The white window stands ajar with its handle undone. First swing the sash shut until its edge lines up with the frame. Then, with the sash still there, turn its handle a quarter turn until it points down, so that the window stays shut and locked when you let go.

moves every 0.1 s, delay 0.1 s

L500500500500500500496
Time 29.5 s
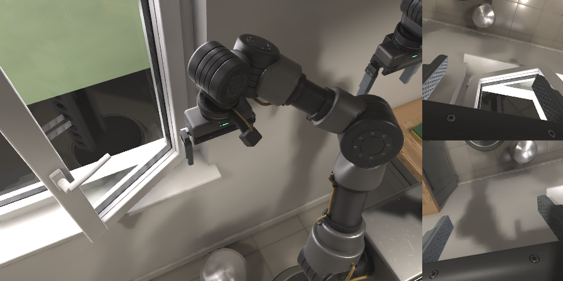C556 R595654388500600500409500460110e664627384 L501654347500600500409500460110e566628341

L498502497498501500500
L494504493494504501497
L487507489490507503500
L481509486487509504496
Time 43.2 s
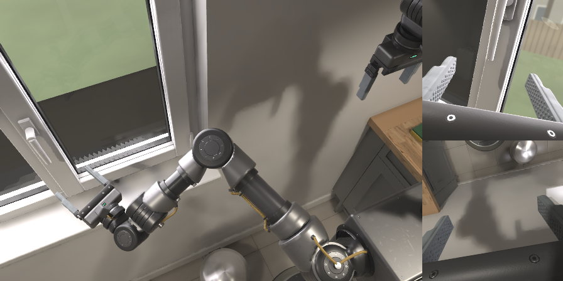C556 R595654388500600500409500460110e664627384 L404717364422479560561500579090e500691372

done
